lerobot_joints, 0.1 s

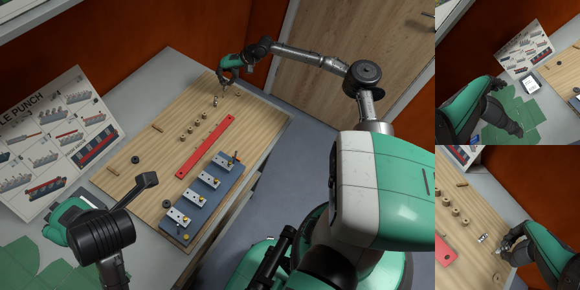R joints 121 65 -116 78 103 -48 -5, 628 -397 950, 1 1 -100, 97 25 1, 8, tips 15 34 124, 24 56 126, 6 58 125, -9 40 60, -21 39 54. L joints 104 60 -41 96 75 -110 26, 491 338 1221, 0 0 -100, -100 0 0, 96, tips 15 12 123, 21 -106 124, 4 -106 125, -13 -107 122, -28 -104 102. Torso joints 207. Base. Camera 228 393 1813, 25 -50 -83, -83 -55 8
{"right_j1.pos": 121.1, "right_j2.pos": 64.8, "right_j3.pos": -115.9, "right_j4.pos": 78.3, "right_j5.pos": 103.3, "right_j6.pos": -48.1, "right_j7.pos": -4.6, "right_grip.pos": 9, "right_thumb_x.pos": 14.8, "right_thumb_y.pos": 33.9, "right_thumb_z.pos": 124.3, "right_index_x.pos": 24.0, "right_index_y.pos": 56.5, "right_index_z.pos": 125.7, "right_middle_x.pos": 6.4, "right_middle_y.pos": 58.1, "right_middle_z.pos": 124.9, "right_ring_x.pos": -9.5, "right_ring_y.pos": 40.0, "right_ring_z.pos": 59.8, "right_little_x.pos": -21.1, "right_little_y.pos": 39.3, "right_little_z.pos": 54.4, "left_j1.pos": 103.7, "left_j2.pos": 60.1, "left_j3.pos": -40.8, "left_j4.pos": 95.9, "left_j5.pos": 75.4, "left_j6.pos": -110.5, "left_j7.pos": 26.2, "left_grip.pos": 100, "left_thumb_x.pos": 15.1, "left_thumb_y.pos": 12.0, "left_thumb_z.pos": 123.1, "left_index_x.pos": 21.1, "left_index_y.pos": -105.7, "left_index_z.pos": 124.2, "left_middle_x.pos": 4.0, "left_middle_y.pos": -106.2, "left_middle_z.pos": 125.3, "left_ring_x.pos": -12.5, "left_ring_y.pos": -106.9, "left_ring_z.pos": 121.5, "left_little_x.pos": -28.1, "left_little_y.pos": -104.4, "left_little_z.pos": 102.2, "t1.pos": 206.7, "forward.pos": 0.0, "left.pos": 0.0, "turn_left.pos": 0.0}

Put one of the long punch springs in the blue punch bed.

{"right_j1.pos": 126.4, "right_j2.pos": 68.2, "right_j3.pos": -115.2, "right_j4.pos": 88.0, "right_j5.pos": 97.6, "right_j6.pos": -52.7, "right_j7.pos": 3.9, "right_grip.pos": 0, "right_thumb_x.pos": 15.7, "right_thumb_y.pos": 41.4, "right_thumb_z.pos": 122.0, "right_index_x.pos": 22.8, "right_index_y.pos": 51.4, "right_index_z.pos": 124.1, "right_middle_x.pos": 6.2, "right_middle_y.pos": 54.2, "right_middle_z.pos": 123.3, "right_ring_x.pos": -9.5, "right_ring_y.pos": 41.0, "right_ring_z.pos": 58.4, "right_little_x.pos": -21.0, "right_little_y.pos": 40.3, "right_little_z.pos": 53.0, "left_j1.pos": 103.6, "left_j2.pos": 60.1, "left_j3.pos": -40.8, "left_j4.pos": 95.9, "left_j5.pos": 75.4, "left_j6.pos": -110.4, "left_j7.pos": 26.2, "left_grip.pos": 100, "left_thumb_x.pos": 15.1, "left_thumb_y.pos": 12.0, "left_thumb_z.pos": 123.1, "left_index_x.pos": 21.1, "left_index_y.pos": -105.7, "left_index_z.pos": 124.2, "left_middle_x.pos": 4.0, "left_middle_y.pos": -106.2, "left_middle_z.pos": 125.3, "left_ring_x.pos": -12.5, "left_ring_y.pos": -106.9, "left_ring_z.pos": 121.5, "left_little_x.pos": -28.1, "left_little_y.pos": -104.4, "left_little_z.pos": 102.2, "t1.pos": 206.7, "forward.pos": 0.1, "left.pos": 0.1, "turn_left.pos": 0.0}
